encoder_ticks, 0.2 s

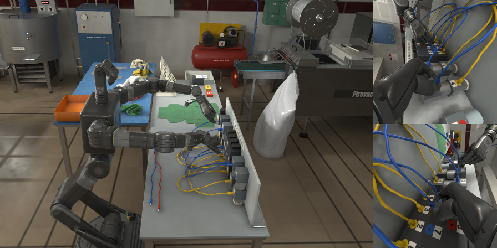R joints 95 16 -113 69 99 -19 -51, 653 16 114, 63 -1 -78, 1 100 0, 2, tips 15 35 124, 16 59 125, 6 45 62, -10 44 56, -22 43 50. L joints 91 49 -93 67 127 -46 -102, 654 281 178, 63 0 -78, 0 100 0, 2, tips 17 -36 124, 16 -60 125, 7 -46 62, -10 -43 56, -22 -42 51. Torso joints 303. Base. Camera 359 -1601 1181, 5 88 -48, 100 -5 3
3130,2231,762,2832,3177,1835,1466,2,15,35,124,16,59,125,6,45,62,-10,44,56,-22,43,50,3083,2611,993,2815,3489,1527,891,2,17,-36,124,16,-60,125,7,-46,62,-10,-43,56,-22,-42,51,303,0,0,2048

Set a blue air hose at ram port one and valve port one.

3113,2230,789,2810,3201,1816,1415,0,16,49,119,18,43,120,6,44,63,-10,44,56,-22,43,50,3078,2595,1004,2782,3500,1501,860,0,17,-50,119,18,-45,120,7,-45,62,-10,-43,56,-21,-41,51,303,0,0,2048
